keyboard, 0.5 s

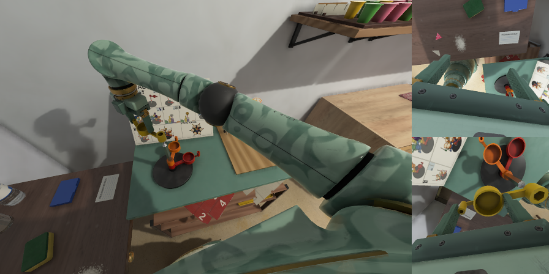R -232 337 362, 1 100 -1, 85 -1 -53, 83. L -472 230 72, 0 100 0, 11 0 99, 110. Base. Camera 577, 0 75 67, 100 0 0

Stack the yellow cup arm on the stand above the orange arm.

R> f34 x7
